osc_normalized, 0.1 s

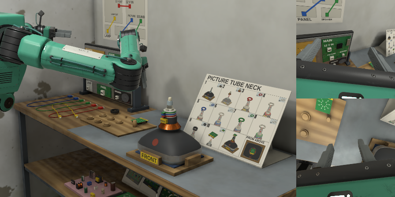R 592 -270 218, 15 -7 -99, 48 -87 14, 56. L 557 260 397, 85 -51 -10, -52 -85 -2, 110. Base. Camera -538 -1754 637, 61 76 -25, 78 -62 0

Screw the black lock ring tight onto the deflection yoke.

[0.045, 0.151, -0.030, -0.002, 0.027, 0.152, -0.02, 0.000, 0.000, 0.000, 0.000, 0.000, 0.000, -1.00, 0.000, 0.000, 0.000]
